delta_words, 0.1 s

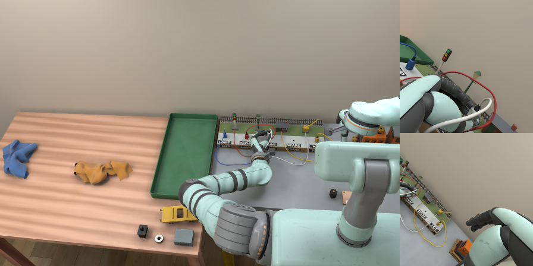R 316 909 719, 0 100 0, 11 0 99, 81, tips 13 -10 103, 18 89 104, 3 90 105. L 135 1167 943, 67 18 72, 73 0 -68, 7, tips 13 -29 104, 17 -49 105, 4 -50 105. Camera 1236, -8 77 64, 99 11 0

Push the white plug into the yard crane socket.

R right 0 L right 5 down 2 away 1 tipaway 0 close 7t502488496i499507498m499505498
